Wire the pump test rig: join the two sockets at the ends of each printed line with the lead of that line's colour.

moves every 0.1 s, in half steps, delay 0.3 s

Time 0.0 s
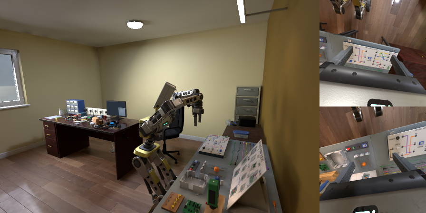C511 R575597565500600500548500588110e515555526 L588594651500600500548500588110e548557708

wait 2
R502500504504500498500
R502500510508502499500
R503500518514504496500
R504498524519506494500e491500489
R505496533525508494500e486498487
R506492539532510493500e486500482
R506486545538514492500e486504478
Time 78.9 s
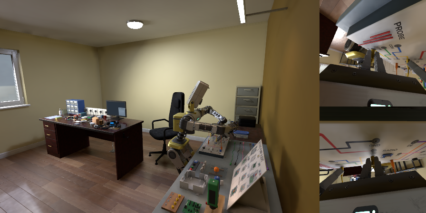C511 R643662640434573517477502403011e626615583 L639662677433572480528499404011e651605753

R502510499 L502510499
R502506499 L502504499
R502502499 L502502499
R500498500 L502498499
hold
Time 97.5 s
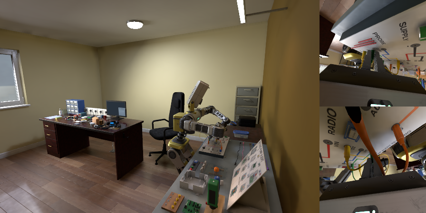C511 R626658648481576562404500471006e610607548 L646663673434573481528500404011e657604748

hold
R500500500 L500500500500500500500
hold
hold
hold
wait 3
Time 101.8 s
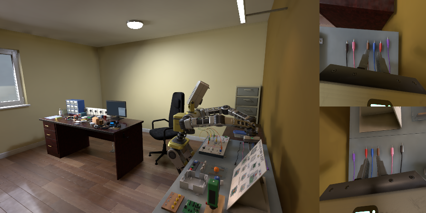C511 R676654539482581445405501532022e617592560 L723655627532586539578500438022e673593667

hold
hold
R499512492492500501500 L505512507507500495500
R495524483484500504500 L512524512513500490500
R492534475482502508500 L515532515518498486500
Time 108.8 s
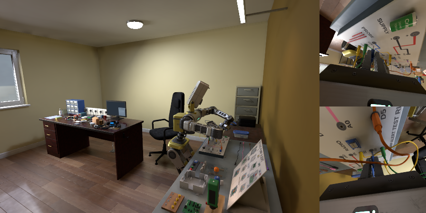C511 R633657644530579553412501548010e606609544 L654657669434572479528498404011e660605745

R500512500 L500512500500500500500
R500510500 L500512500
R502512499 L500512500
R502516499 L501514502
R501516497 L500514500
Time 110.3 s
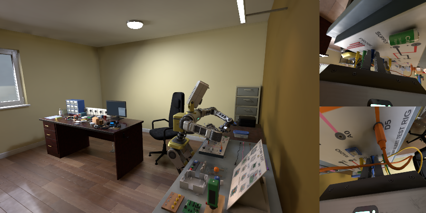C511 R633662644532578554412503547010e605614543 L654662669432570478528496404011e661607744

hold
hold
R502500499499500498512 L500502500499500498511
Le502492499
hold
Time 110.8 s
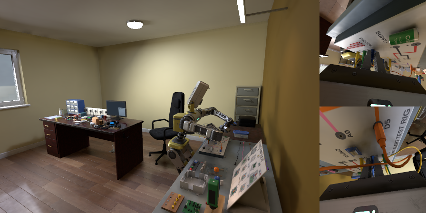C511 R633662644530579553412502548010e606613544 L654662669433571478528497404011e661607744

L500498500
R497494497 L503496501
R493484490 L510488504
R490468481 L520478507
R485448474e477452477 L528466510
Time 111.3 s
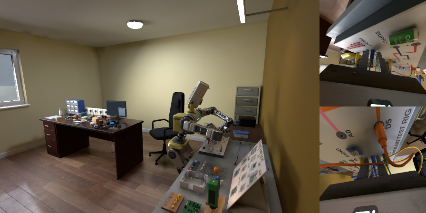C511 R633662644531579553412503548022e606613543 L654662669434571478528496404022e660606745

R483428470496500502500 L531452511503498497500
R489408468486498504500 L533434510505496487500
R504404459479498507500 L535422505507494475500
R536424441473496507500 L541418494508490464500
R567454422471494508500 L552430478511486454500
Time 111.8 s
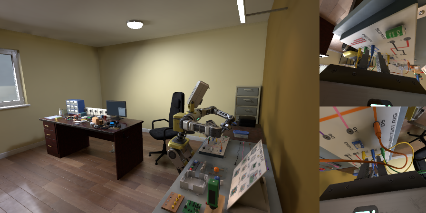C511 R630645636530582549412504547022e600598538 L661651671437575478530497405022e660603746

R584480412469494509500 L564456462512486451500
R589498408465494510500 L572478450512486451500
R591504407462494512500 L574492445512484451500e533466449
R587504402462494512500 L575500442514482451500e532464443
R576506394460494513500 L579502440514482451500e534466431
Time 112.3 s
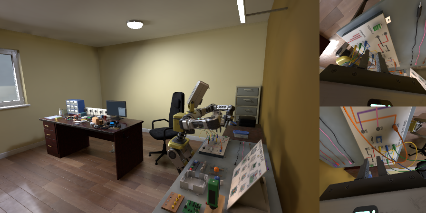C511 R644633618522593529410509542022e599587540 L674636666471594481538493408022e663596740

R566506385457492512500 L582502437517482454500
R554506377458492514500 L584502436521480456500
R543506371458492514500e512486519 L585502434523480462500
R538504369458492514500e510486518 L585504434523480468500
R535504368461494515500e514496518 L584510436526480474500
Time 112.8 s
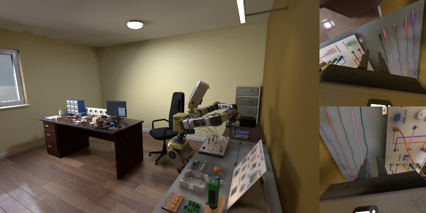C511 R665634590509599494406510532022e605584547 L696635649517598494548487413022e673587720

R534510370462494514500e519506518 L581522440526482478500
R534522375464494513500e521512519 L574538445525482483500
R532546386467494514500 L561560454525484487500
R530568407471494513500 L548572464523486488500
R525584435474496511500 L534576477518490490500
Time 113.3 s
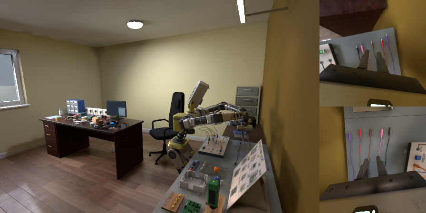C511 R675636552496591459403505522022e609583551 L720639631540588524562493422022e676586686

R518582460479496507500 L521568487513492495500
R512568477486496504500 L512556493507496497500
R510548487 L508538494504498498500
R504524494 L504518498
hold
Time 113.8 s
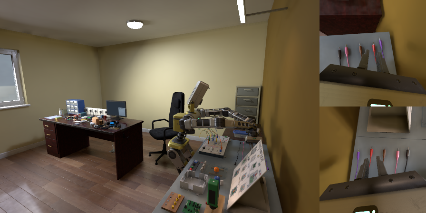C511 R680654536489581442402500519022e617596557 L728655625543580541569500427022e673599665

R500500500 L500500500
hold
hold
R499512492492500501510 L507512506506500493505
R497524482484500503500 L514524512512500488500
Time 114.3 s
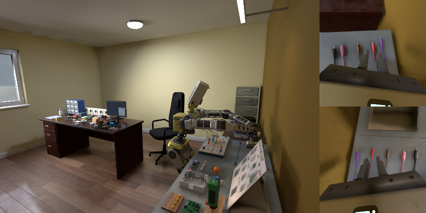C511 R681658535489580441402500518022e617598558 L729658624544580541569500428022e672600664

R495534474478500505500 L519534514515502485500
R496534469476500504500 L521536515516502482500
R495532474477500503500 L520534516514500483500
R497530477480500504500 L516528513513500486500
R497524484484500504500 L511520511511500489500
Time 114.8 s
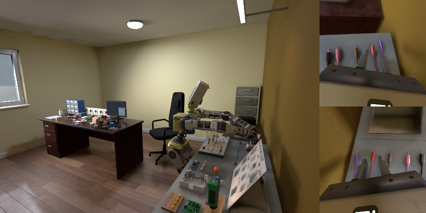C511 R680666529487568428402500518032e619604560 L734666627553568550569500427027e671606660

R498516490488500503500 L508516508508500492500
R498508494 L504508505504500494500
R499504498
hold
hold
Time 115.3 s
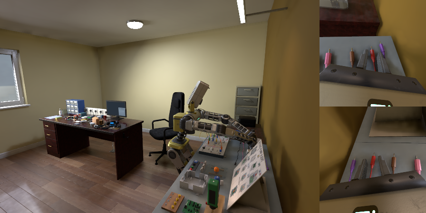C511 R679670526485560421402500518032e621610564 L736670629558560555569500427027e669612657

R500500500500500500468 L500500500500500500473
hold
hold
hold
hold
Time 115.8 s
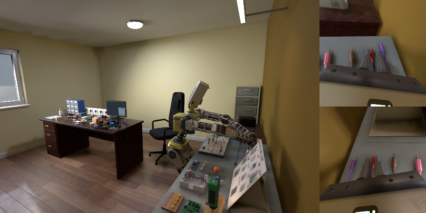C511 R679670526485560421402500518010e621610564 L736670629559560555569500427011e669612657

hold
R500498500 L500500500
R502486504 L499490498
R503470507 L498476494499500503500e501476502
R508448514507498495500 L495458489495502504500
R510432519516494491500 L491446484490506507500
R511412521527490486500 L490432482478512516500
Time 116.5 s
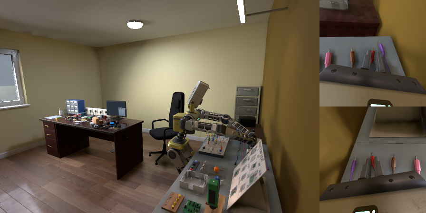C511 R680667526485560421402500518010e621608564 L736668629558560555568500427011e669610657

R513400529535486481500e456416447 L490422481468518522500
R509396546542482476500e443418444 L488418481461522525500
R500406565545478474500e436436442 L482420484459524526500
R485436587550478474500e431460440 L471426493460526528500
R473466605552476474500 L458436503462526529500
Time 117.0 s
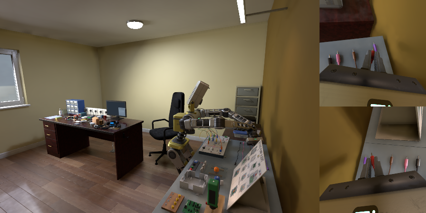C511 R683643534504579439401512509010e611589551 L733649624553579531559492420011e675593672

R464488620552476478500 L443454520462528529500
R457502625551476483500 L431474536466528532500e500502622
R455510630552476489500 L425492547472530536500e494516613
R453510631550476496500 L420504552478530540500e490524598
R455512630546476506500 L419510556486530543500e487524577
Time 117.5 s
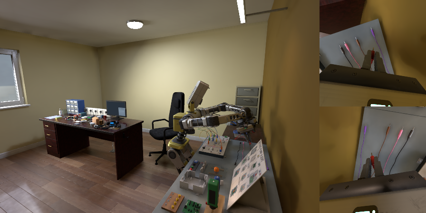C511 R675634563533593485406533497010e594585537 L720634627532594489541475412011e677587701

R455512630541476515500 L419512556494532546500
R455510630538476523500e533520516 L419512556503530549500
R455510628537476530500e547520528 L421512555510530548500
R456510627531478532500e554526536 L423510554514528548500
R457512625529478533500e557528543 L423516554517528549500
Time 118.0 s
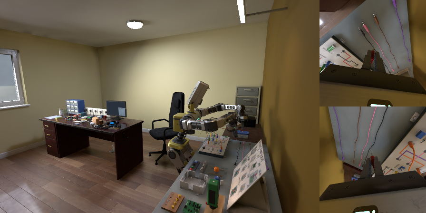C511 R663635598524592530405528489010e595592535 L698635641488596474525478406011e674593720

R460522619527480532500 L426536551516526548500
R463540607523484529500 L436556544516522543500
R473562575518488521500 L460568528511516530500
R486576539511494511500 L481570512506508515500
R495570513504498505500 L493562505502504506500
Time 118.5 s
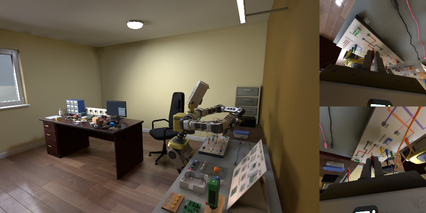C511 R651641631489583554403504475010e609601547 L678642655445584494506497400011e674599722

R499552503e502526506 L498546501e504512498
R500528500e501506502 L500524500
R500510500 L502508499
hold
hold
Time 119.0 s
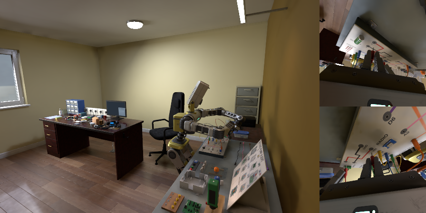C511 R649656636483580558404500472010e611611550 L676656657439579498502500400011e675605721

hold
R499500498
R501502497501500502500 L500504500
R500504496502500504500 L503508501502500499500
R500506496502500504500 L503512501
R501506497 L502510499
R500508500501500502500 L500510500
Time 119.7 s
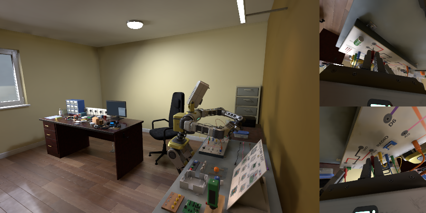C511 R649657636482579558404499472010e611611550 L676657657440580499502500400011e675605720

R500510500 L500510500
R500510500 L500510500
R500510500 L500512500
R500514500 L500512500
R499516498 L500514500
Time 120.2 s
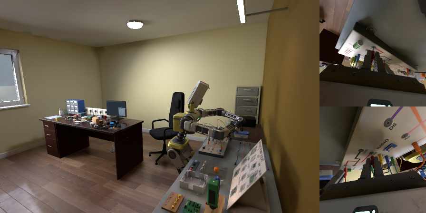C511 R649659635481579559404498472010e611613550 L676660657440580499502500400011e675606720

R499518498 L500518500
R499518498 L500518500
R499522498 L500520500
R499524498 L501522502
R499526498 L501524502
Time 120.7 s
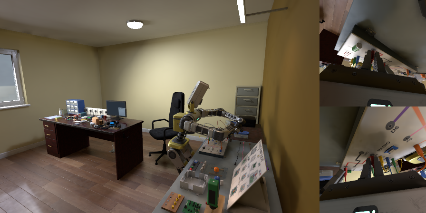C511 R649660635481578560404498472010e611615550 L676662657439579499502500400011e675607719

hold
R499520498 L501514502
R499514498 L501510502
R499510498 L501506502
R499506498 L501502502
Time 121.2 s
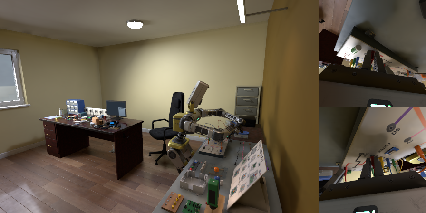C511 R649661635481577560404499472010e611615550 L676663657439579499502500400011e675608719

R499504498 L500498500
R497502499
hold
hold
hold
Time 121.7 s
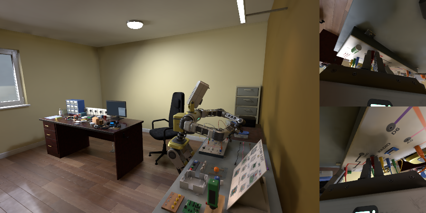C511 R649661635481578559404498472010e611615550 L676663657440580499502500400011e675608720

hold
hold
hold
hold
hold
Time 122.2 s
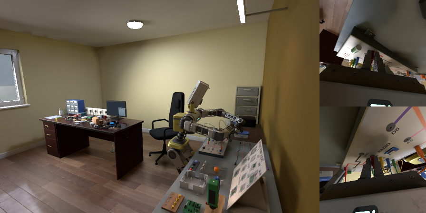C511 R649661635481579559404498472010e611615550 L676663657440580499502500400011e675608720

hold
hold
R499502498498498501510
R499502498498498501508
R500500500500500500500
R501494502
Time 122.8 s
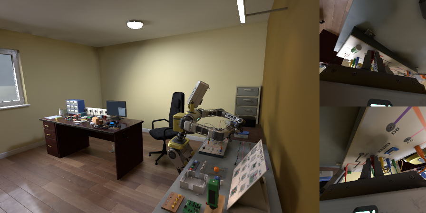C511 R649662635481579559404498472020e611615550 L676663657440580499502500400011e675608720

R501486502
R499480503502502499500
R499480503
R501488502
hold
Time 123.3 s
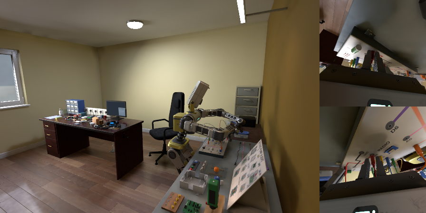C511 R649659635481578559404498472018e611614550 L676663657440580499502500400011e675608720

R500498500
hold
R500500500500500500482
hold
hold
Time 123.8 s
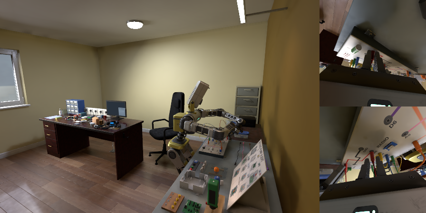C511 R649657636482578559404499472018e611613549 L676663657440580499502500400011e675608720

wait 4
R500502500499500498500
R498504501497500497500
R498508501497500497500e499494498
R500512500e499494498
R499518498
